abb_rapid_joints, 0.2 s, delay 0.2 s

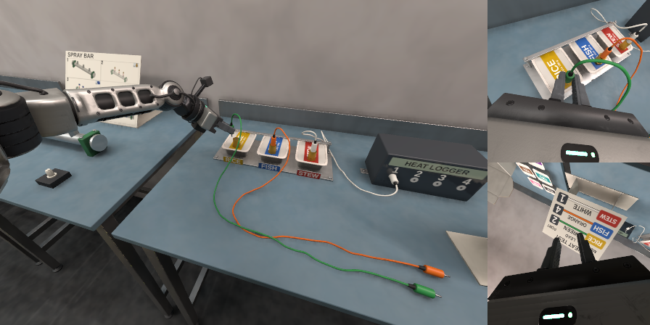R joints -54 35 136 135 -77 94 143, 123 -503 342, 81 -40 -42, 3 75 -66, 32. L joints 93 49 -102 72 -59 35 -35, 649 234 119, 57 -52 -64, -67 -74 0, 14. Torso joints 416. Base. Head 17 38. Camera 123 25 422, 75 23 -61, 29 -96 0
T_ROB_R: MoveAbsJ [-53.8,34.7,135.9,134.9,-77.4,93.8,143.5], vmax, fine, tool0;
T_ROB_R: g_MoveTo 31.6;
T_ROB_L: MoveAbsJ [92.6,49.1,-101.7,72.4,-58.6,35.3,-35.1], vmax, fine, tool0;
T_ROB_L: g_MoveTo 14.3;
Set_torso [415.8];
Set_base [0.0,0.0,0.0];
Set_head [16.9,37.9];

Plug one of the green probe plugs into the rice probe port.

T_ROB_L: MoveAbsJ [89.9,46.0,-101.0,69.0,-58.3,33.7,-36.7], vmax, fine, tool0;
T_ROB_L: g_MoveTo 0.0;
